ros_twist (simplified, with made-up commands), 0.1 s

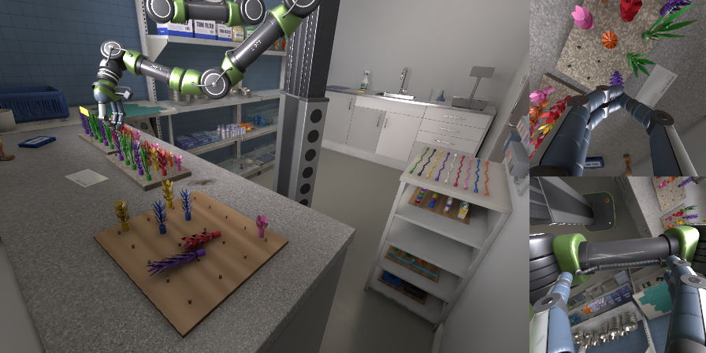R 254 -223 1550, 0 0 -100, 100 0 0, 126, tips 0 -75 146, 12 74 147, -12 74 147. L 671 27 1060, 1 0 -100, 58 82 1, 0, tips 0 5 144, 12 -1 145, -12 -1 145. Base. Camera 558 1020 1324, -40 -80 -45, -91 41 6

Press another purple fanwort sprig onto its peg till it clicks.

right_twist: {linear: {x: 0.000, y: 0.000, z: 0.000}, angular: {x: 0.00, y: 0.00, z: 0.00}}
right_gripper: {position: 0.126}
right_thumb: {thumb_x: 0.000, thumb_y: 0.000, thumb_z: 0.000}
right_index: {index_x: 0.000, index_y: 0.000, index_z: 0.000}
right_middle: {middle_x: 0.000, middle_y: 0.000, middle_z: 0.000}
left_twist: {linear: {x: 0.003, y: 0.000, z: -0.002}, angular: {x: 0.00, y: 0.00, z: 0.00}}
left_gripper: {position: 0.000}
left_thumb: {thumb_x: 0.000, thumb_y: 0.000, thumb_z: 0.000}
left_index: {index_x: 0.000, index_y: 0.000, index_z: 0.000}
left_middle: {middle_x: 0.000, middle_y: 0.000, middle_z: 0.000}
cmd_vel: {linear: {x: 0.000, y: 0.000}, angular: {z: 0.00}}
